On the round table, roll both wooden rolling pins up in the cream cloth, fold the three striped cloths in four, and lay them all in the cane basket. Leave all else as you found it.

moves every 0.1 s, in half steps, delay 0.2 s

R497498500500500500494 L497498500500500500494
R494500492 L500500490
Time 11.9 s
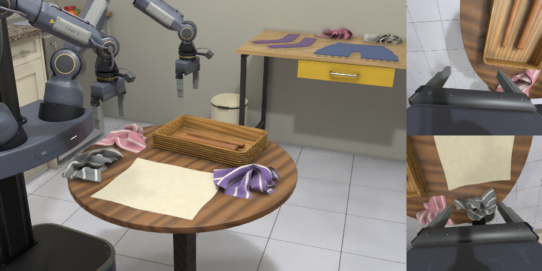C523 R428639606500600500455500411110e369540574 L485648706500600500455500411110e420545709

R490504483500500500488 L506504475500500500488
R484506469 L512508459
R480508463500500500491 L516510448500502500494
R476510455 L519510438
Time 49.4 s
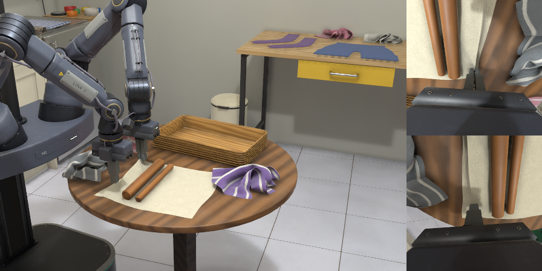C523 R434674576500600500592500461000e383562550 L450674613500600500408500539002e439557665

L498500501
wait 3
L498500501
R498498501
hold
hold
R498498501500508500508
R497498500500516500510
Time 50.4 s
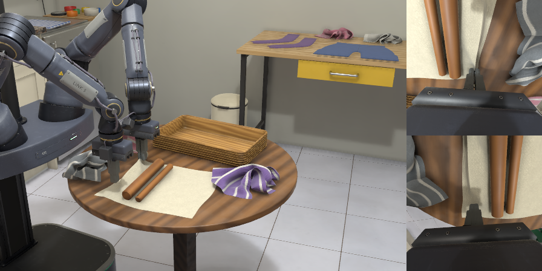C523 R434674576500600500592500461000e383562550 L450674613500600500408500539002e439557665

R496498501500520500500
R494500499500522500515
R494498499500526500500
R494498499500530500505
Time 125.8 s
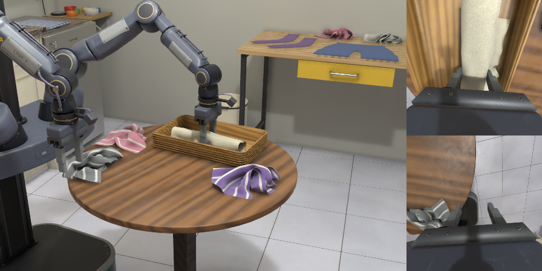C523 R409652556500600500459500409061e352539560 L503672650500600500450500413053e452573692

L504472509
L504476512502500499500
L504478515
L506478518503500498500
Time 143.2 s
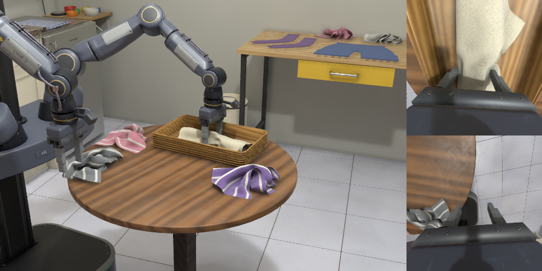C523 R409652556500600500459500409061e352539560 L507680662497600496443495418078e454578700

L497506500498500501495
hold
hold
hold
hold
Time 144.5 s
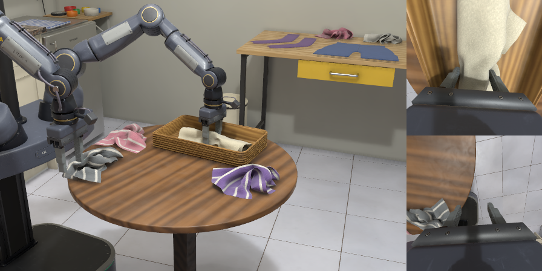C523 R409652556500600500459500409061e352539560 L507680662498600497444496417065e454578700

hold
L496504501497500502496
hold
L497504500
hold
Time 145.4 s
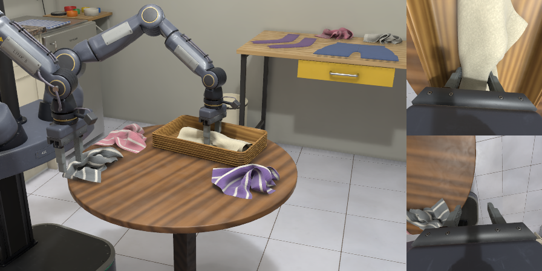C523 R409652556500600500459500409061e352539560 L507680663497600496444496417056e454578700

L497504500498500501496
hold
hold
hold
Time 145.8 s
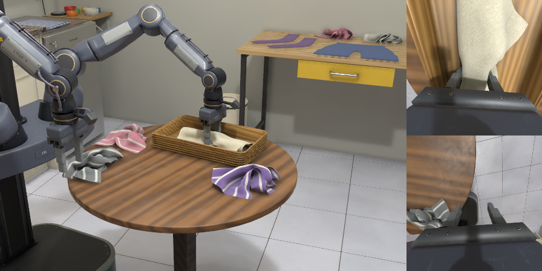C523 R409652556500600500459500409061e352539560 L507680663498600497444496417054e454578700

L497504500498500501493
hold
hold
hold
L494504499498502501490
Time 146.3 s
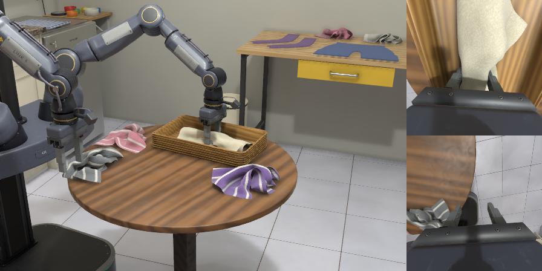C523 R409652556500600500459500409061e352539560 L507680663498600496444496417053e454578700

hold
hold
hold
hold
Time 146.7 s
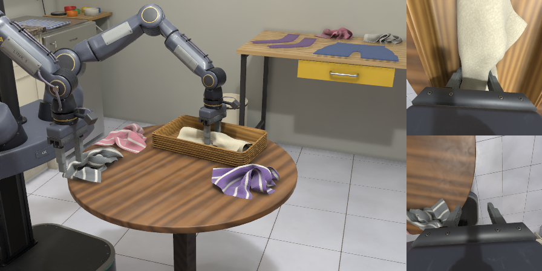C523 R409652556500600500459500409061e352539560 L507680663498600496443496418053e454578700

hold
L496500498
L496496498
L497492500
L497488500500498500500
L497484500
L497482500
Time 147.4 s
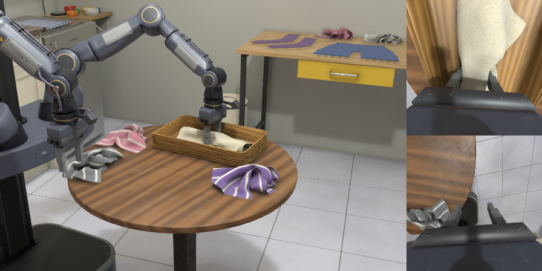C523 R409652556500600500459500409061e352539560 L507680662497600496443495418053e454578700

L498482501
L500484500
L500486500
L499488498500500500490
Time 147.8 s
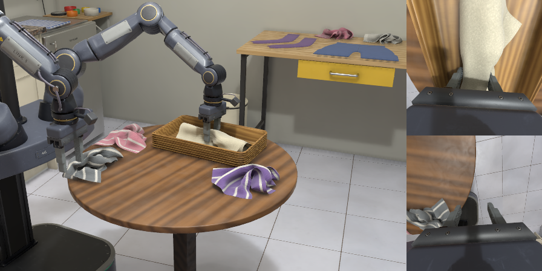C523 R409652556500600500459500409061e352539560 L507677663497600496444495417051e453576700

hold
L497496500
L498498501
hold
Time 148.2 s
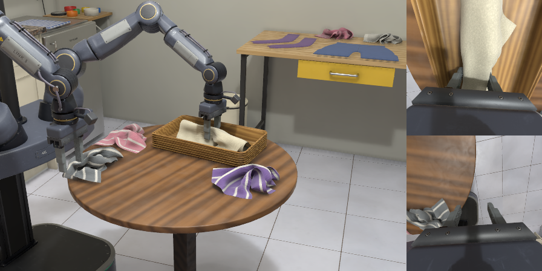C523 R409652556500600500459500409061e352539560 L507675662497600496444495417050e452575700

hold
hold
hold
L497500500
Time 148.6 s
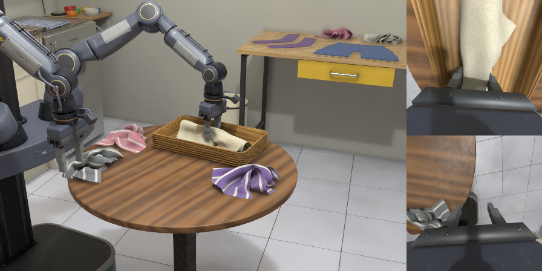C523 R409652556500600500459500409061e352539560 L507675662497600496444495417050e452575700

hold
hold
hold
L498498501499500498503
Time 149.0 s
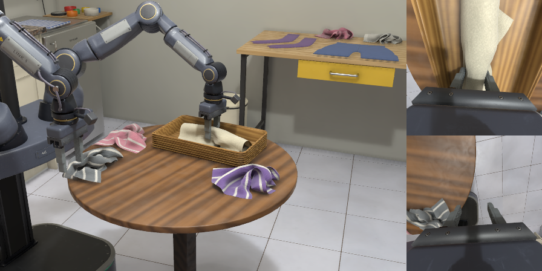C523 R409652556500600500459500409061e352539560 L507675662497600496444495417041e452575700

hold
hold
hold
hold
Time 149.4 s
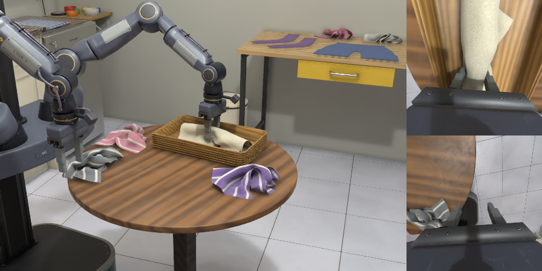C523 R409652556500600500459500409061e352539560 L507675663498600496444495417041e452575700

L497500500500500500497
hold
L499502498502500499500
L499506498503500498509
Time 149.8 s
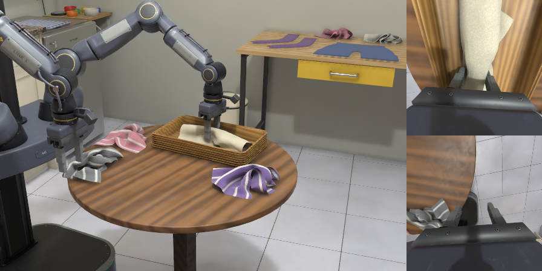C523 R409652556500600500459500409061e352539560 L507675663498600496444495417045e452575700

L496506498503500498500
L496510498503498498500
hold
hold
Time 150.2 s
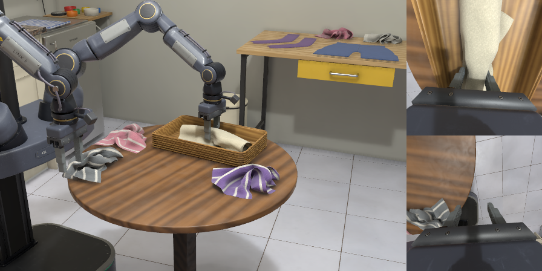C523 R409652556500600500459500409061e352539560 L507675662499600498444498417044e452574699

hold
L498498501500500500500
hold
hold
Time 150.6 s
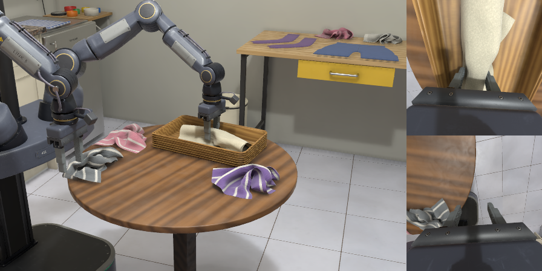C523 R409652556500600500459500409061e352539560 L507676662500600499444499417045e452574699

hold
hold
hold
L499500498500500500495
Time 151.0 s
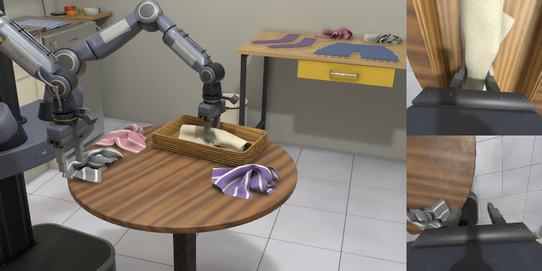C523 R409652556500600500459500409061e352539560 L507675662500600499444499417044e452574698

hold
hold
hold
L498502501500500500495
hold
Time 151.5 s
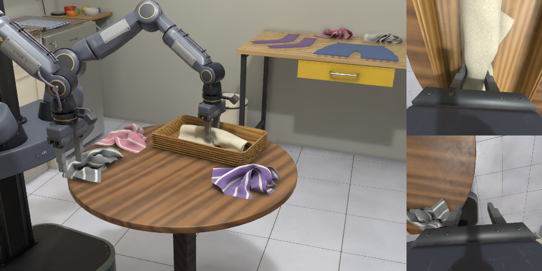C523 R409652556500600500459500409061e352539560 L507675662500600500444500417041e452574698

L498504501500500500494
hold
L500506503498498501493
hold
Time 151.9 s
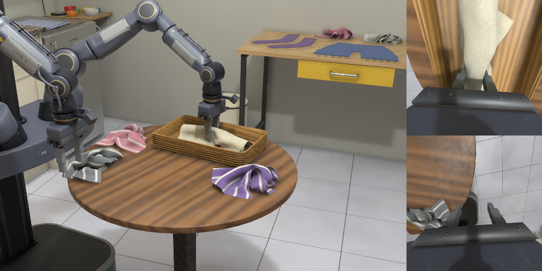C523 R409652556500600500459500409061e352539560 L507675662500600500444500417034e452574698

L498506504500500500490
hold
hold
hold
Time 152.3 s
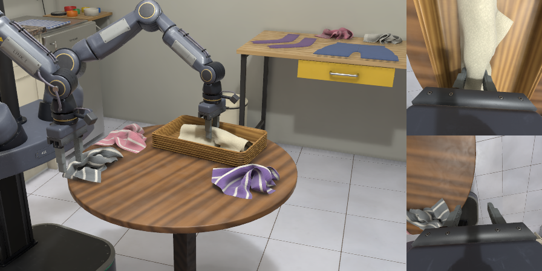C523 R409652556500600500459500409061e352539560 L507675662500600499444499417034e452574698

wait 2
L497502502
L497498502
L497494502
L498488501500498500500
L498482501
L498480501
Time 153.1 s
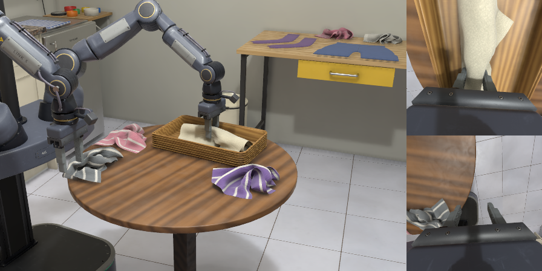C523 R409652556500600500459500409061e352539560 L507674662500600499444499417034e451573699

L498482501
L499484498
L499484498500498500500
L498486501
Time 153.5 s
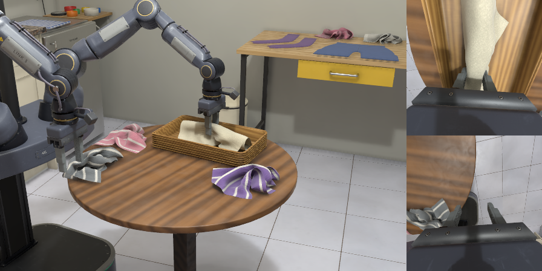C523 R409652556500600500459500409061e352539560 L507671663500600499445499417034e450572699

L498492501
hold
hold
hold
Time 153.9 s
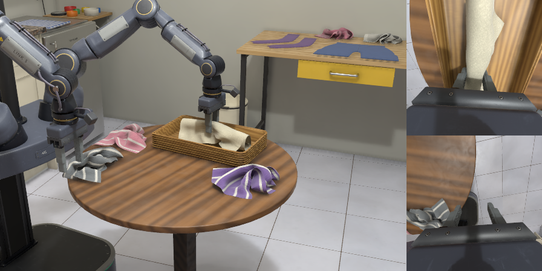C523 R409652556500600500459500409061e352539560 L507669662500600499446499416034e450571699

hold
hold
L498490501
L498484501500498500500
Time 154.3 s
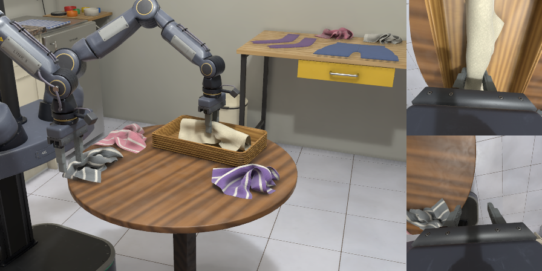C523 R409652556500600500459500409061e352539560 L507669662500600499446499416034e450571699

L500476503500496500500
L500472503500496500500
L500470503500496500500
L500468503500494500500
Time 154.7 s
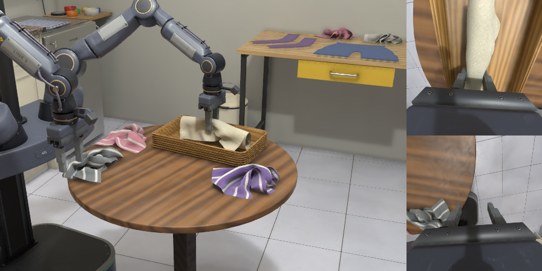C523 R409652556500600500459500409061e352539560 L507666663500600499447499415034e449570699

L500470503
L500472503502496499500
L498478501502496499500
L500482500
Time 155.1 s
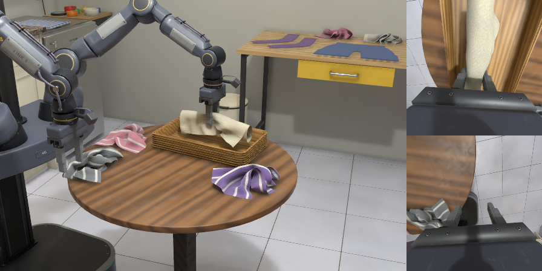C523 R409652556500600500459500409061e352539560 L507661663499600499450499414034e447567699

L500490500
L498494501
hold
hold
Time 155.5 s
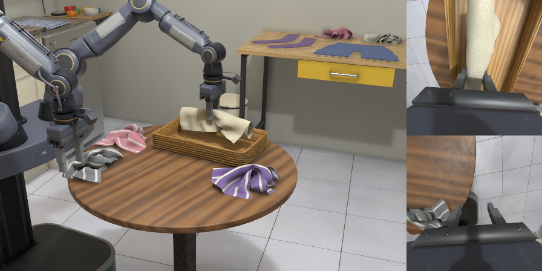C523 R409652556500600500459500409061e352539560 L508658663500600500451500413034e446565699

hold
hold
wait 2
L500498503505500496500
L502500506511500492500
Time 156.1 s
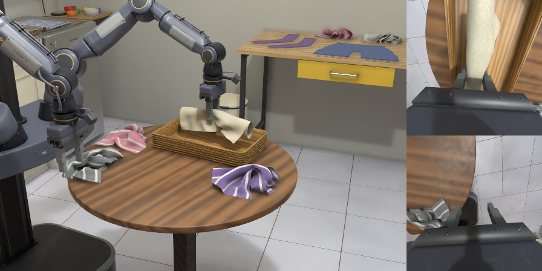C523 R409652556500600500459500409061e352539560 L508658664500600500451500413034e446565699

L503500508520500487500
L504502509525500486500
L503502510526500485500
L503502510525500484500
